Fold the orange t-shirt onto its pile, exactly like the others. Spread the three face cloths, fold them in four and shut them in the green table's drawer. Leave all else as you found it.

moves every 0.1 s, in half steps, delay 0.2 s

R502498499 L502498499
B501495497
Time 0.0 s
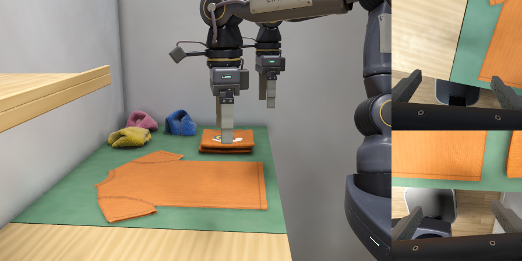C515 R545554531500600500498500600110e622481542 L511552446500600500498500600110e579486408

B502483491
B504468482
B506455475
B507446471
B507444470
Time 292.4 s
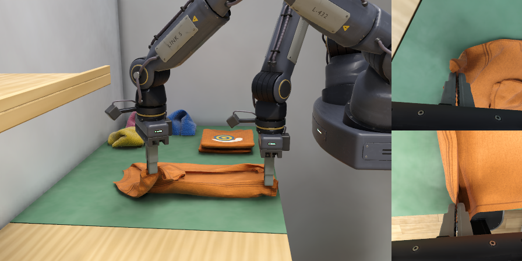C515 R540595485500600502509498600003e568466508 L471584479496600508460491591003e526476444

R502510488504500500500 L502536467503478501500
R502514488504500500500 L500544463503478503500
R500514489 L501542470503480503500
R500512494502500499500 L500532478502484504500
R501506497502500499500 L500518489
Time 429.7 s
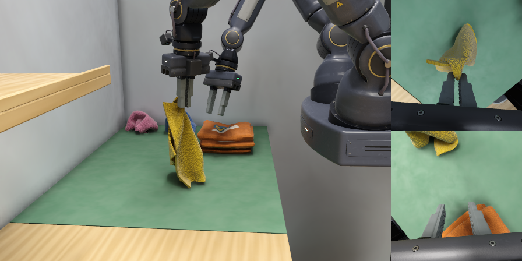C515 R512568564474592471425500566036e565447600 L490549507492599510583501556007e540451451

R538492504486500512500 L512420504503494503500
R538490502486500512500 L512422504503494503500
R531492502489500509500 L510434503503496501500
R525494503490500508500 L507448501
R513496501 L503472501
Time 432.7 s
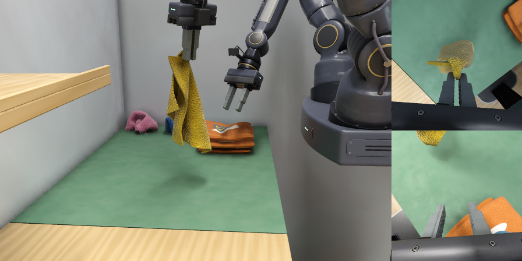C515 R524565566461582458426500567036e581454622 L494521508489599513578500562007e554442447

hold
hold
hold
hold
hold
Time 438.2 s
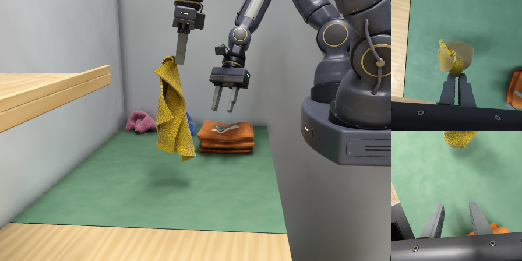C515 R516563553474586456414499550039e568451610 L488524505483599501504500600005e553441454

R488496481502492499500 L494502496500466500500
R490496480501492497500 L493502494500468500500
R489496479499490498500 L496502495500468500500
R489494479500490500500 L496502495500468500500
R490494480498492501503 L497502497501470502500
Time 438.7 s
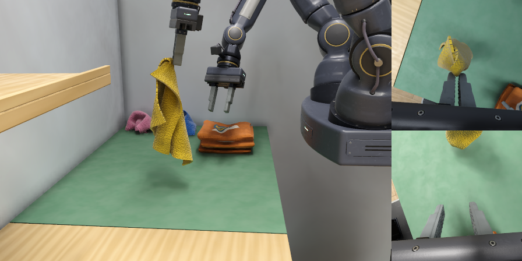C515 R513563549478587455410500544039e564451607 L486524504483598496478500598005e552441457

R492494480498492501500 L496502495501470502500
R490494480496490502500 L496504495500468500500e487508510
R489494479496490502500e484510498 L496504495500466500500
R489494479494490502500e485510500 L494504496500466500500
R488492477494490502500e484514504 L496502495500468500500
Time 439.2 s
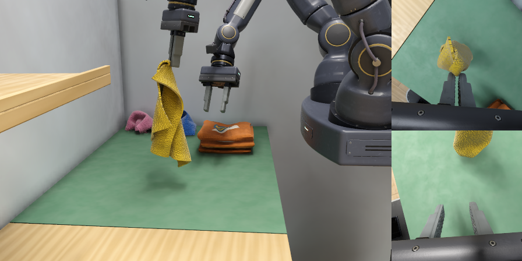C515 R510561543482586452407500536042e560453607 L484525503484598492450499587005e550442460

R489494479494490502500e484518509 L496504495500468500500
R491494484494492502500e490514506 L498502496500476500500
Re495506504
L502498499
hold
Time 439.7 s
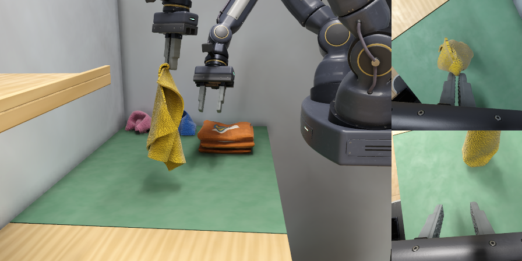C515 R506560538485583447404500528042e557456607 L482527502488598488428500569005e548443463

hold
R497498488498496501500 L499502498500488500500
R494494479494492502503 L498506496500476500500
R489492474493490503500 L498508496500472500500
R486492476493492503500 L498506496500474500500
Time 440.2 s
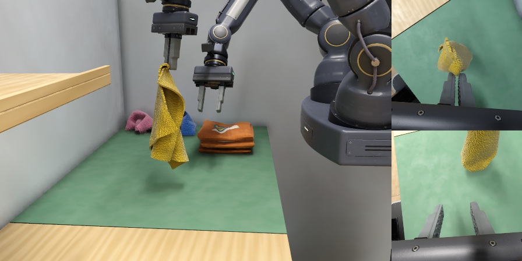C515 R506560537485583446404500527042e556457608 L482527502488598487426499567005e548443464

R487492473492492501500 L497506497500478500500
R487492473492490501500 L496506495500482500500
R487492473492490501500 L498508496500486500495
R484490472492492501500 L501510497500488500500
R483488468490492502503 L499514498500490500500
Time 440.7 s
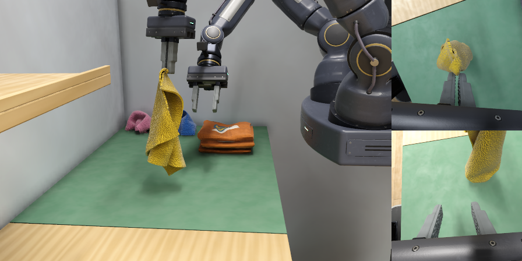C515 R502558530489578439402500518045e552462609 L481529501491598485413500549005e546444467

R481488464490490502500 L499518498500492500500
R480488461490492502500 L499522498500494500500
R479486459490492502505 L501524497500494500500
R480486461490492502500 L501524497501494502500
R482488466492492501500 L501522497501494502500
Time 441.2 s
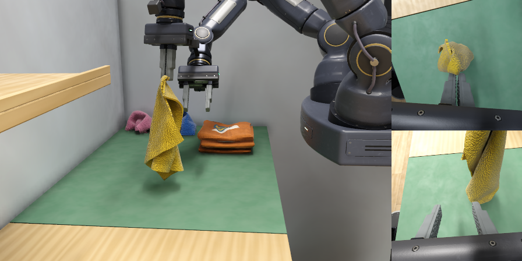C515 R497556522494573432400500510048e546469609 L480534501493598484409500541003e544446468

R484490472492494501500 L502518499500496500500
R489492479494496500500 L502512499
R495496489 L502506499500498500500
hold
hold
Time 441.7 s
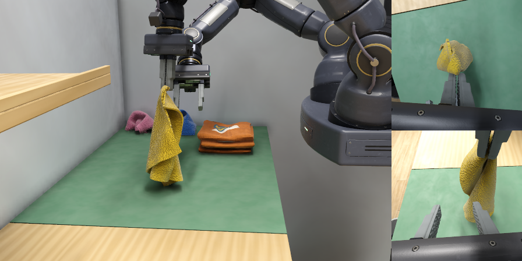C515 R492553514498567426400500504050e540475607 L480539501493599484407500538003e542447469

L502498499
hold
R502498499
hold
hold
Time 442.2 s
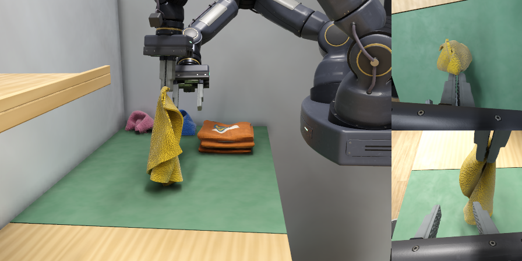C515 R492553513498567426400500503050e540475606 L480540501493599484407500537003e542447469

hold
hold
R507500497504506500500
R512502493510512498497
R518504491516516496500
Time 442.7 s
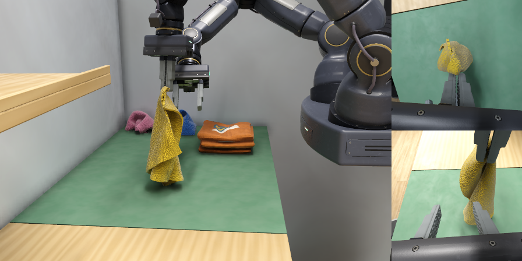C515 R492553513498567426400500503050e540475606 L480540501493599484407500537003e542447469

R521504489517520495500
R523504488519522494500
R523506487519524494497
R523506487520524496500
R521506487520526496500
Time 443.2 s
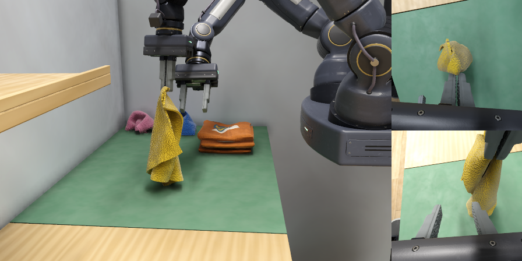C515 R496554511490576436402502519047e543463596 L480540501493598484407500537003e542447469

R519506488518526497500
R518506486516526496496
R514506488512526497500
R510506487510526498500
R504506488504524500500
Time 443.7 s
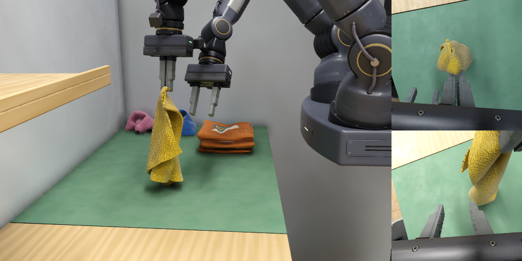C515 R501556507480586453409501542040e550450576 L480540500493598484407500537003e542447469

R499508487500524504497
R497510486496524506500
R496510484492524507500
R494510481489526509500
R492510481485528510497
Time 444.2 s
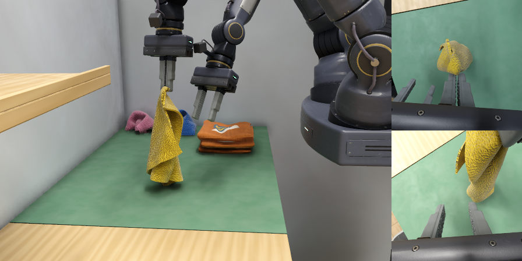C515 R501558504469587461421499562037e555446560 L480540500493599484407500537003e541447469

R491510482483528511500
R491512482483526511500
R491510482484526513500
R491510482482526514500
R492510481481524512500
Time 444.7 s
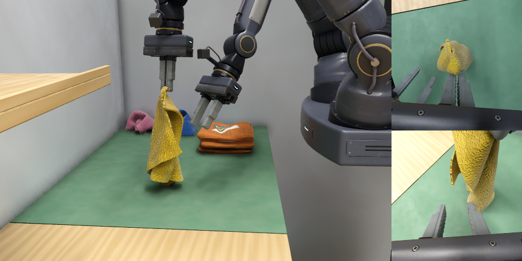C515 R498562499452578460439503579034e555448550 L480540500493599484407500537003e542447469

R491510484483522511497
R492508486485522510500
R493506488487518510496
R496504491490514508500
R498502494493510505500
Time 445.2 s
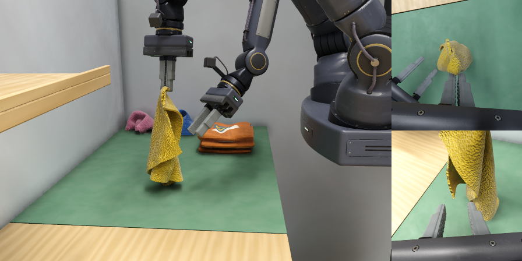C515 R496565494435566462457510590034e552454541 L480540500493599484407500537003e542447469

R498500496497506503500
hold
hold
hold
R497504497
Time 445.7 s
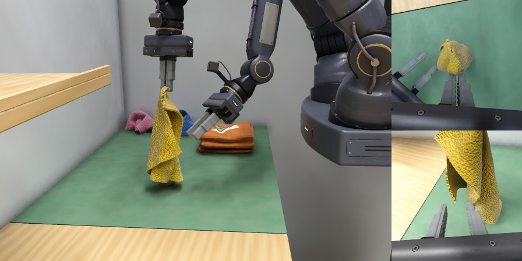C515 R494566492429561464464513592030e551457537 L480540500493599484407500537003e542447469

R490510491
R485516489
R481518486
R481518486
R480518487
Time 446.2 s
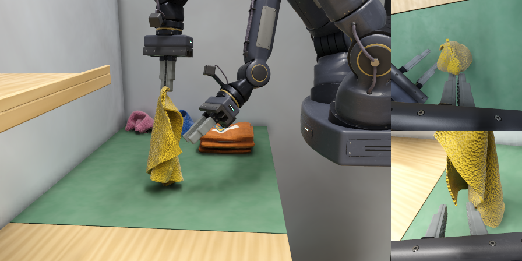C515 R492568490429561464464513592030e550459535 L480540500493599484407500537003e542447469

R480518487
R482518488
R485514489
R491508493
R497502497498500501500
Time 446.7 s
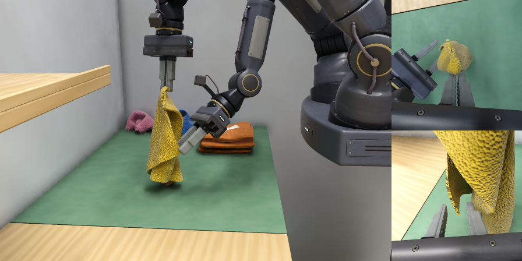C515 R486574487429561464464513592030e546465532 L480540500493599484407500537003e542447469

hold
hold
hold
R502498499500500500493
hold
hold
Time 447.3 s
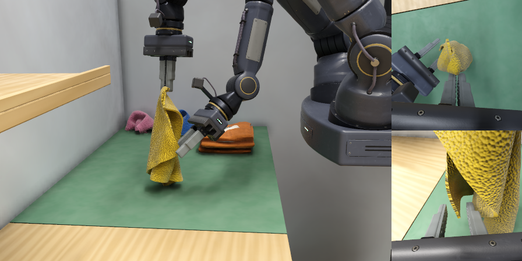C515 R485574486429561464464514592030e545467532 L480540500493599484407500537003e542447469

hold
hold
hold
R503500501500500500492
hold
R501498502
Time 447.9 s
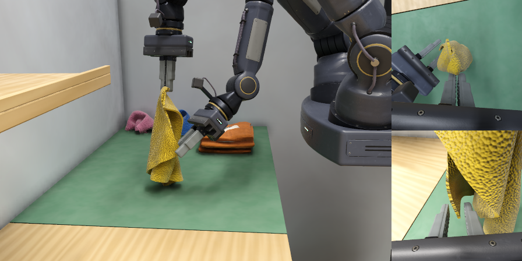C515 R485574486429561464464514592017e545467531 L480540500493599484407500537003e542447469

hold
R503498501500500500494
R503498501
hold
hold
hold
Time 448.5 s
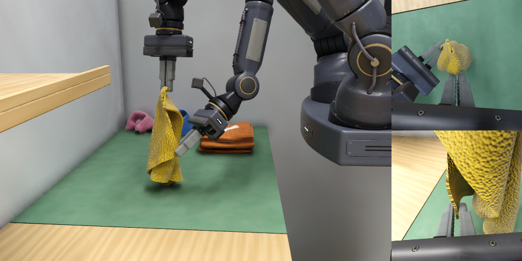C515 R485574486430561464464514592008e545467532 L480540500493599484407500537003e542447469

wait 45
R503498501500500500495
hold
hold
hold
hold
hold
hold
hold
Re506502489
Re521500468
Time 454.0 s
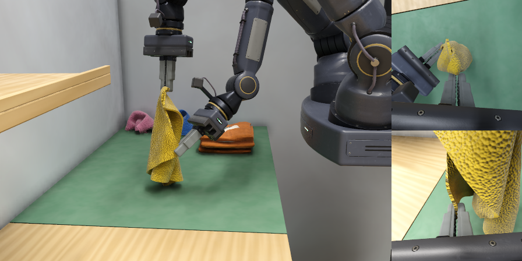C515 R485574486430561464464514592003e545467532 L480540500493599484407500537003e542447469

Re534500452
Re541502447
Re542506449
Re540510449
R505494502e537506459 L502498504500496500500
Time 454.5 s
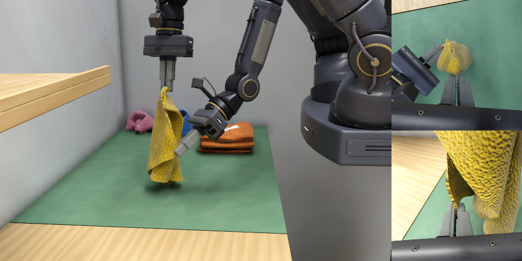C515 R485574486430561463464514592003e552466523 L480540500493599484407500537003e541447469

R512486504503502497500e535490479 L500498504500488500500
R522476506505504491500 L499496507500482500500
R528466506509504490500 L499494507502476499500
R533462506510504487500 L497494510502472499500
R535462507510506487500 L497494510503470501500
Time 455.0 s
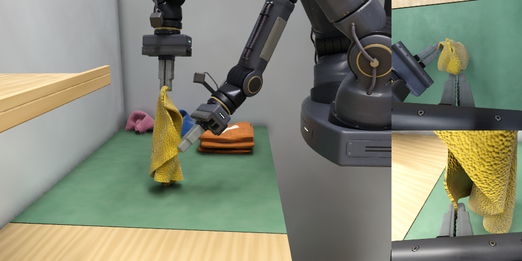C515 R488571486432565466466513593003e562464516 L479539501495599484404500528003e541448470

R535460507510508487500 L497494510503470501500
R534460510510508487500 L497494510502472499500
R532460511509508485500 L497494510502474499500
R531460513509510485500 L496494510503476501500
R529458514509512485500 L495494509503476501500
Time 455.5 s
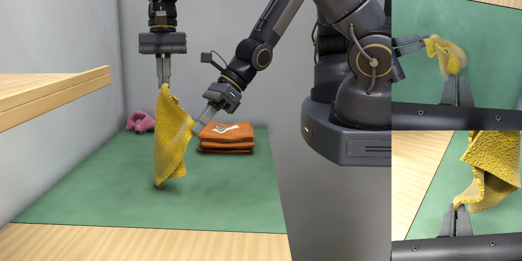C515 R497561488438575476473508596003e575454517 L478538503500599485400500502003e540449473

R531458518507516486500 L497492510503478501500
R530458520507520484500 L496492512503478501500
R532456521506522483500 L496492512503478501500
R531458522504522483500e534484510 L496494512503478501500
R529458523505522485500 L496492510503480501500
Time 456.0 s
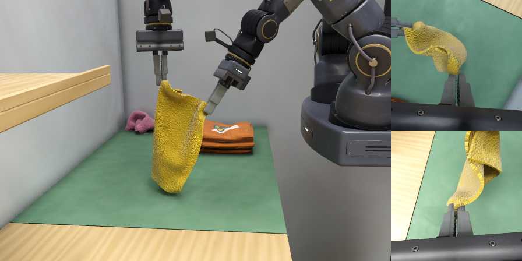C515 R504550493447584490487504599003e589449518 L476537506502599488402500481003e539450476

R526462522505520485500 L497492510503482501500e493504499
R525466518503518486500e511488517 L499494509503484501500
R521470515502516488500e502486521 L499494507503486501500
R517476515503514490500e502492514 L499496507501488502500
R513482510502510495500e502496506 L500496506500492500500
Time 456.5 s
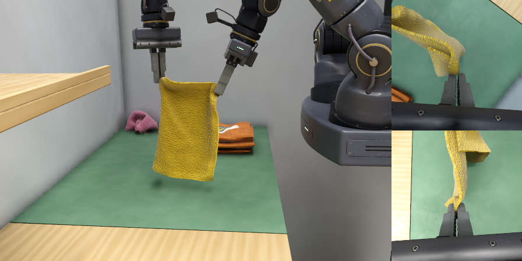C515 R511540498459591501506502600003e597445521 L475535508503600491406500465003e537451476

L502498504500496500500
hold
hold
hold
hold
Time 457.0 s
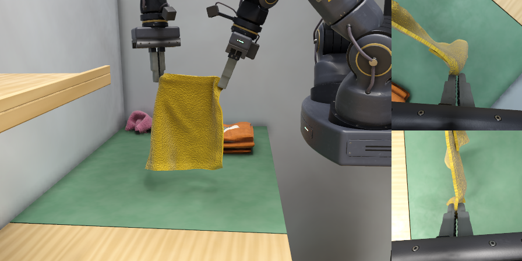C515 R513537499462592504511500599003e598443523 L475535509503600492408500460003e537451477

hold
L503496503
hold
hold
hold
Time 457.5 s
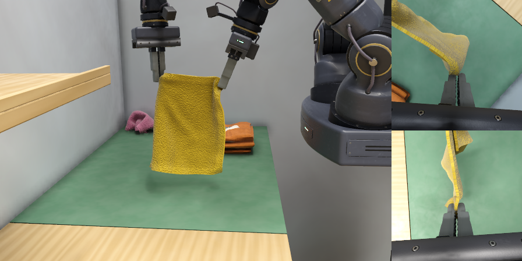C515 R513537499462592504511500599003e598443523 L475535509503600492408500461003e537451477

hold
hold
hold
hold
hold
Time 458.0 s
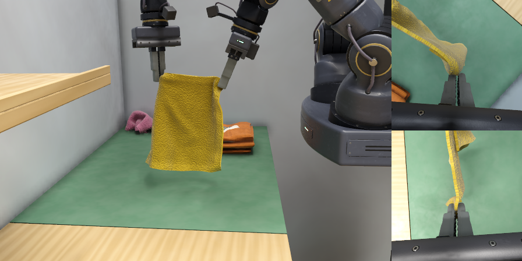C515 R513537499462592504511500599003e598443523 L475535509503600492408500461003e537451477

hold
hold
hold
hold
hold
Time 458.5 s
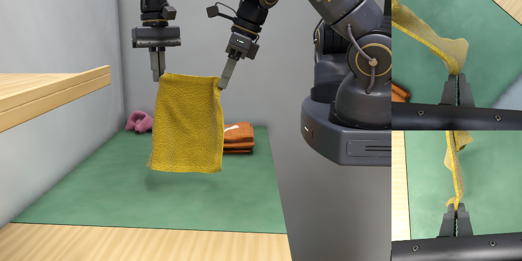C515 R513537499462592504511500599003e598443523 L475535509503600492408500461003e537451477

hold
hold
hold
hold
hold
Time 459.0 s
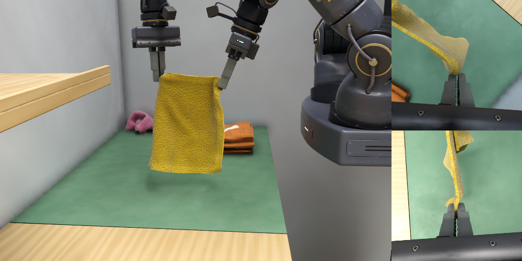C515 R513537499462592504511500599003e598443523 L475535509503600492408500461003e537451477

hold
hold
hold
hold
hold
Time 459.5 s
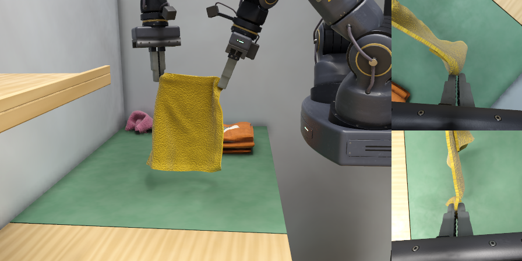C515 R513537499462592504511500599003e598443523 L475535509503600492408500461003e537451477

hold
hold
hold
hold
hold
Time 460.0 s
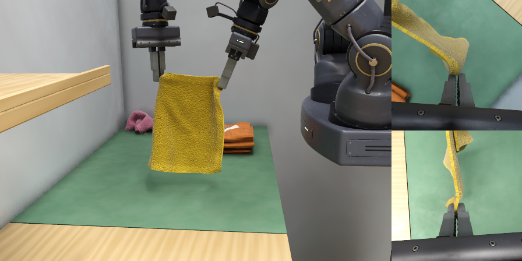C515 R513537499462592504511500599003e598443523 L475535509503600492408500461003e537451477

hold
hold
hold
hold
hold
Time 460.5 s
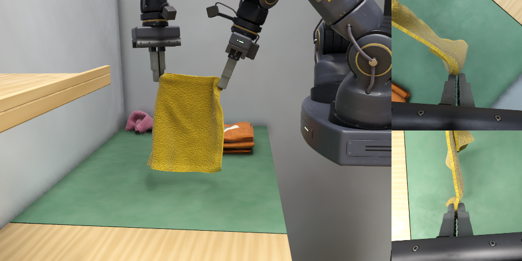C515 R513537499462592504511500599003e598443523 L475535509503600492408500461003e537451477

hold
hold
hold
Le491506489
Le488510481
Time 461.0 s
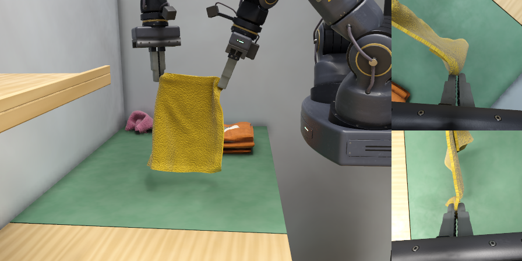C515 R513537499462592504511500599003e598443523 L475535509503600492408500461003e537451477

R503498503 L501500502
R505500517 L503500514
R509500533499502498500 L507502527
R512502545 L509504537
R513504553 L509506544
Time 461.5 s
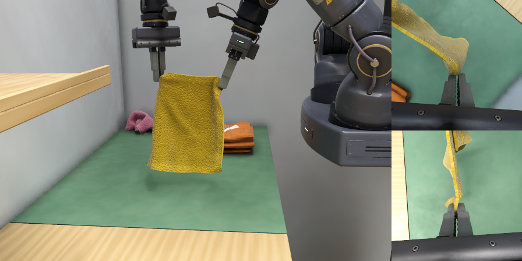C515 R513538501462592504511500599003e598443524 L475535511503600492408500461003e536452475

R515504559 L511506547
R516502560502500499500 L511506549
R514504561 L511506549
R514506557 L511508549
R513506553 L511508547
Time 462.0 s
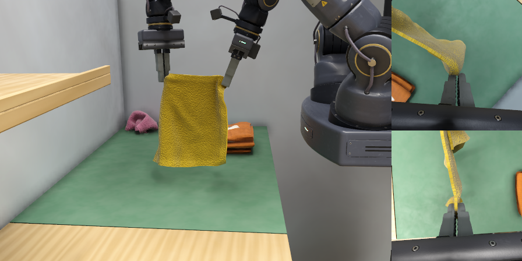C515 R516539516463593504512500599003e598438532 L477537523503600491408500461003e535454482

R511504547 L511510543502500499500
R511506549 L509508544
R511508549501502497500 L511510547
R513510549 L511508549
R512510547 L511510547
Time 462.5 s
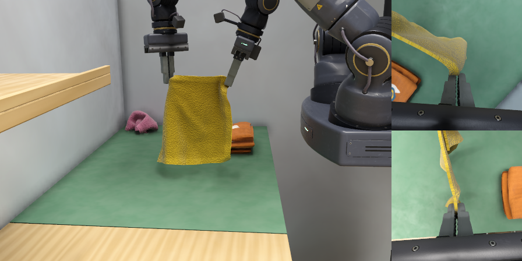C515 R519541530463593504512500599003e599435540 L479539535504600492408500461003e534458490

R511512543500500500500 L509512544
R509514539499500498500 L508514540
R508516531 L506514532
R509516522501500497500 L507516523e493516514
R509520511501500497500 L507520512e491512506
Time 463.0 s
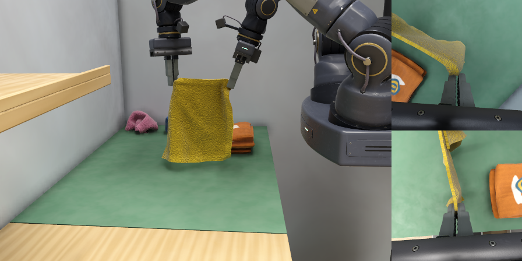C515 R521544541465594504512500599003e596433547 L481543547504600492408500461003e533463498

R507526501501502497500 L504526500
R505536491505502496500 L505534491504500500500
R504544483507500495500 L504544483508500499500
R504550477509500494500 L504550477511500500500
R502556473509500494500 L502556473511500500500
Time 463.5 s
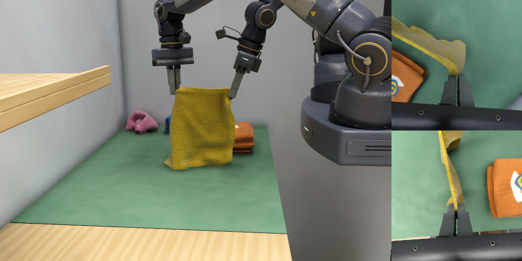C515 R523552543468595507513497599003e591434545 L482551549504600494408501461003e532465500

R503558471510500494500 L503558471511500500500
R502556469510500494500 L501556470512498497500
R500550468510500494500 L500550468512498497500
R500548463509500494500 L500548463510500498500
R499546460507502495500 L499546460509500501500
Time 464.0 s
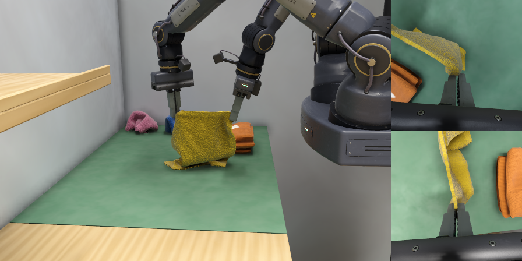C515 R523567535474595515512487598003e581444528 L482566541505600504408506461003e528466492

R499546455509502494500 L499546455509500501500e478516457
R499544449509500494500 L497544450508500499500
R497542445507500495500 L497542445508500499500
R497540445507500495500 L496540443508500499500
R495540444507500495500e502556452 L496538443508500499500
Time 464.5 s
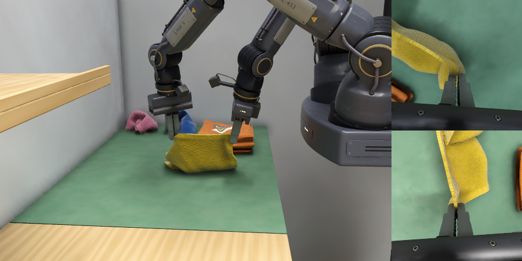C515 R522580523479595523512479597003e578457512 L481579529506599512408510462003e522470482

R495536444507500495500 L495534444508500499500
R495532446507502495500 L495532446508500499500
R495528446507502497500 L495530446508498499500
R496528443507500497500 L496528443508498499500
R496526441507500497500 L495524444508500499500
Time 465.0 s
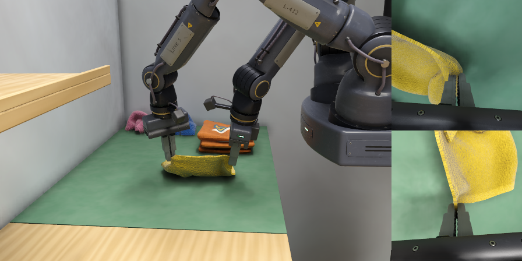C515 R520590508484594530512472595003e578472500 L480589514507598520408514463003e518474469

R494526442507500497500 L494524442508500499500e494528438
R493524447507500497500 L495524444508500499500e496530437
R495520450507500497500 L497520450508500499500e498530441
R497514460 L499514460e499526451
R500510472504500498500 L499510470504500498500e501522461
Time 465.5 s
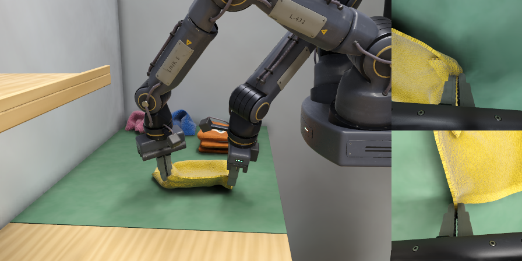C515 R518597493487592537511465593003e578486493 L478596498508596527408518464003e517481454

R500506485 L500506485e500516478
Le501506491
hold
hold
hold
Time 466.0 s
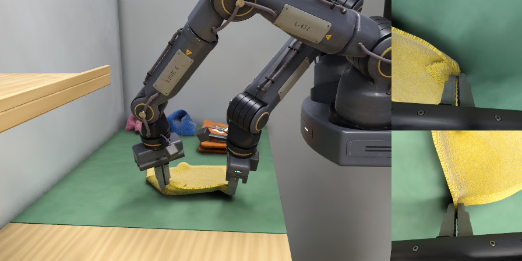C515 R518599487488591539511462592003e577493491 L477598493508595530409519464003e517485445

hold
R502498504
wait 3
R502498499500500500510 L500498500500500500510
R501498497500500500517 L500500500500500500516
R500498496 L499500498
